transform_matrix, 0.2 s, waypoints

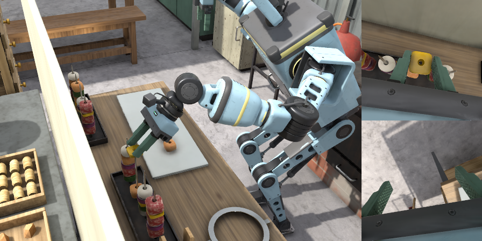R 363 -231 237, 0 0 -100, 0 100 0, 110. L 726 498 205, 69 15 -71, 22 -98 1, 37. Base. Camera 771 1260 848, -17 -79 -59, -98 20 2
right matrix: -1.000 0.000 0.000 0.363 0.000 1.000 0.000 -0.231 0.000 0.000 -1.000 0.237; gripper: 0.110
left matrix: 0.687 0.218 0.693 0.726 0.161 -0.976 0.147 0.498 0.709 0.011 -0.705 0.205; gripper: 0.037
base: 0.000 0.000 0.000

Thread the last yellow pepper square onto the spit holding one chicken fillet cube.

left matrix: 0.686 0.219 0.694 0.726 0.161 -0.976 0.148 0.498 0.709 0.010 -0.705 0.188; gripper: 0.036
